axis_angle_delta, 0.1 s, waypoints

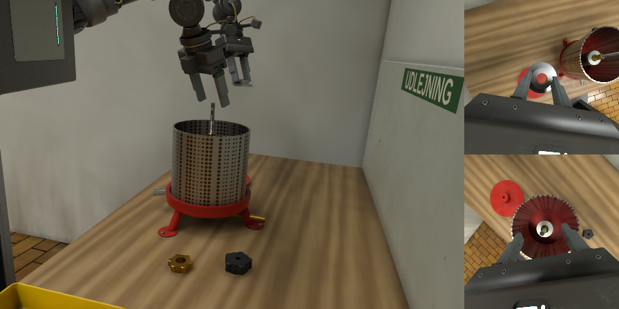R 536 -6 310, 28 26 -92, 68 -73 0, 78. L 601 224 343, 28 -28 -92, -69 -72 1, 39. Base. Camera 600 -858 426, -1 96 -28, 100 3 7

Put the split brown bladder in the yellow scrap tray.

right position: -0.1 -0.2 -2.2; rotation: 0.86 0.02 0.51 0.2
left position: 0.3 1.1 0.0; rotation: 0.60 -0.06 0.80 0.7; gripper: 0.0
base: 0.0 0.0 0.0
